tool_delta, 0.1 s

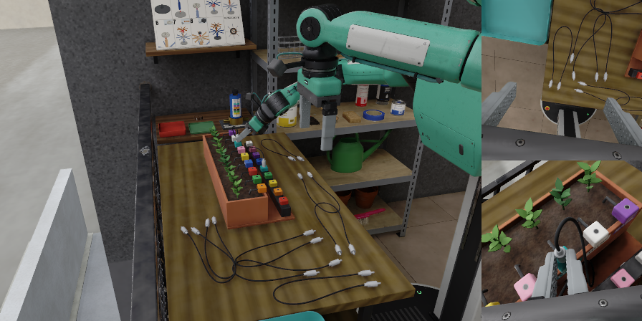R -16 607 1414, -67 72 21, 30 0 95, 12. L 144 312 742, 0 100 0, -20 0 98, 110. Base. Camera 1569, -1 45 89, 100 2 0

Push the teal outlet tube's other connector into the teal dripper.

R501500498500501500488 L499499499 B500500500
